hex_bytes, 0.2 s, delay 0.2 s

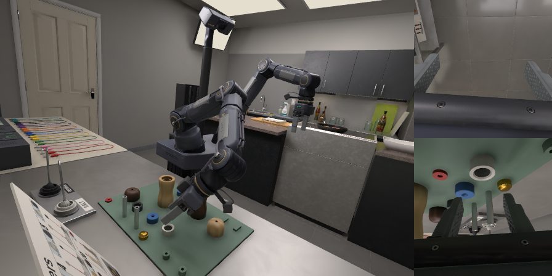R -66 357 506, -64 76 10, -14 0 -99, 51. L 463 152 964, 0 100 0, 71 0 71, 110. Base. Camera 1291, 3 25 97, 99 -11 0

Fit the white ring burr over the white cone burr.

84A809849800800800884800800800800800800000800800800
